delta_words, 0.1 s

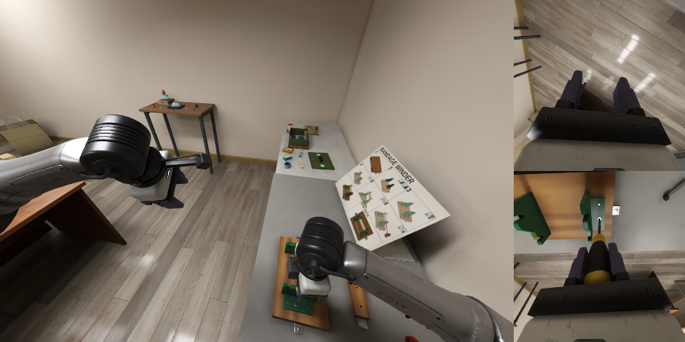R 115 466 168, 0 100 0, -4 0 -100, 30. L -192 285 296, 8 91 40, 4 40 -92, 52. Base. Head 29 37. Camera 654, 0 60 80, 100 0 0

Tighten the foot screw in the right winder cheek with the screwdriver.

R right 1 down 3 cw 3 close 30 L right 0 B500500500
